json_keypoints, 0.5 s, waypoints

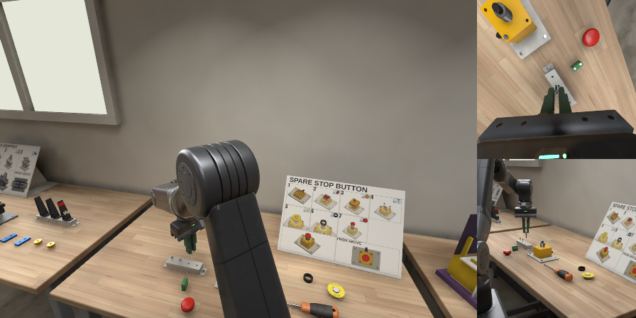R 388 446 100, 0 0 -100, -96 28 0, 8. Base. Camera -85 43 639, 85 40 -34, 43 -90 0
{"arm": {"points": [387.9, 445.3, 220.2, 400.9, 441.7, 100.1, 374.2, 449.6, 100.2]}, "base": [0.0, 0.0, 0.000]}

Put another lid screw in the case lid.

{"arm": {"points": [395.2, 360.6, 230.2, 402.1, 367.3, 110.1, 387.5, 353.7, 110.2]}, "base": [0.1, 0.0, 0.000]}
